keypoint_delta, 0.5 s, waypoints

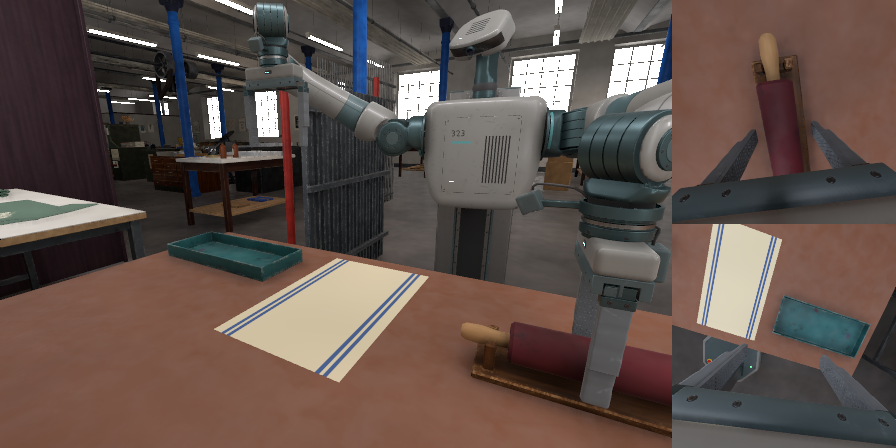R -140 3 827, 0 100 0, -92 0 38, 128. L 304 271 350, 0 100 0, 48 0 88, 95. Base. Camera 310, 0 25 97, 100 2 0

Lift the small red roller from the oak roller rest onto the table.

R500500500 L500500500462500430540500570 B500500500
